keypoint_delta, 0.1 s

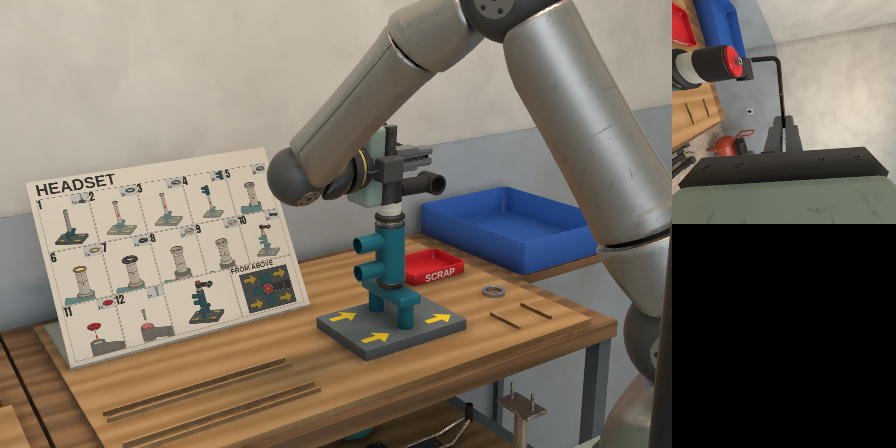R 116 259 1122, 78 4 63, 7 -100 -1, 4. Camera 581, -1 30 95, 100 3 0

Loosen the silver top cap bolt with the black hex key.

R502508496495486510492495511
